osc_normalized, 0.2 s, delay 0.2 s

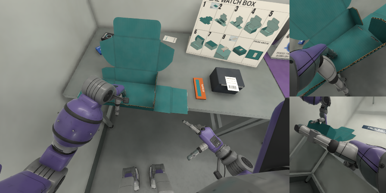R 230 -246 790, 60 38 -71, 60 37 71, 41, tips 123 19 41, 29 110 121, 5 40 64, -10 37 59. L 369 82 879, -18 5 -98, -95 23 19, 96, tips 15 13 123, 21 -106 124, 4 -106 126, -13 -107 121. Base. Head -6 60. Camera 102 -7 1388, 50 -5 -87, -10 -99 0

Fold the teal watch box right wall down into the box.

[0.078, 0.023, -0.036, 0.007, 0.003, -0.002, 0.15, 0.000, 0.000, 0.000, 0.000, 0.000, 0.000, 0.000, 0.000, 0.000, 0.000, 0.000, 0.000, 0.000, 0.000, 0.000, 0.000, 0.000, 0.000, -1.00, 0.000, 0.000, 0.000, 0.000, 0.000, 0.000, 0.000, 0.000, 0.000, 0.000, 0.000, 0.000, 0.000, 0.000, 0.000, 0.000, 0.000]
